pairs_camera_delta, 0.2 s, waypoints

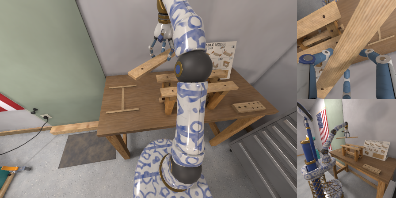R 71 -235 577, 1 63 77, -72 -53 45, 72, tips 0 -45 147, 37 23 147, -37 23 146. Base. Camera 642, 0 -63 -77

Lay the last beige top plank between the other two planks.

position x=+31 y=+0 z=-19 rotation rx=+0.0 ry=+6.7 rz=+7.4 grip=-15 thumb thumb_x=+0 thumb_y=+21 thumb_z=-5 index index_x=-7 index_y=-14 index_z=-3 middle middle_x=+6 middle_y=-13 middle_z=-2 | base forward=+0 left=+0 turn_left=+0.0
